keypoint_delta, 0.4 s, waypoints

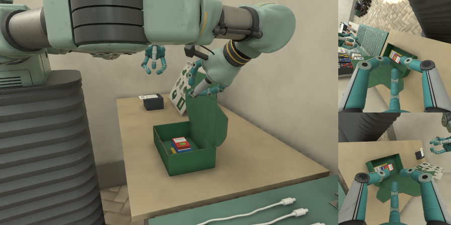R 69 141 569, -46 63 62, 54 -36 76, 28, tips 0 -22 146, 19 11 146, -19 11 146. L -67 132 893, -3 65 -76, -90 31 30, 26, tips 0 22 146, 17 -10 145, -18 -10 145. Base. Camera 441, -1 34 94, 100 3 0

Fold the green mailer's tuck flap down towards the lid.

R559550500515415582540431545t500500501i500500501m500500501 L590558525551414438549426476t500499500i499500501m501500501 B500500500
